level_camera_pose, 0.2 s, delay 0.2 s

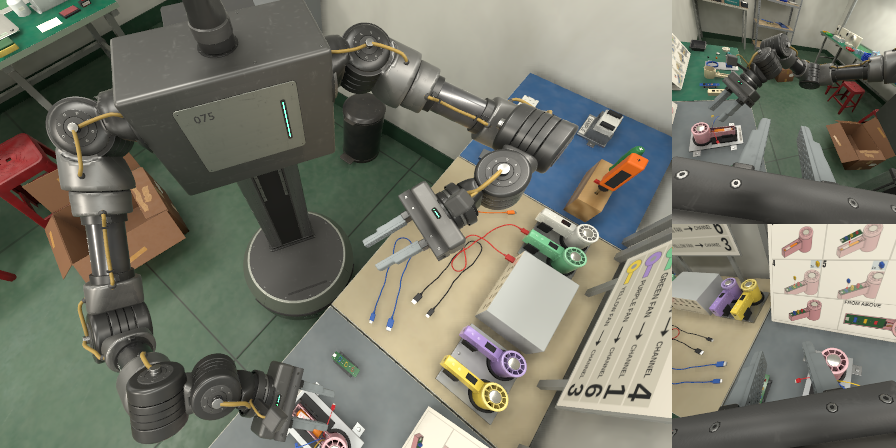R -39 674 -45, 78 59 -19, -24 0 -97, 43. L 55 471 184, -84 39 -38, -42 -3 91, 33. Base. Camera 894, -2 89 45, 100 2 0
R490668239578559481476500403043 L514618296416539462458497591033 B500500500

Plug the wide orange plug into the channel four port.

B500500589
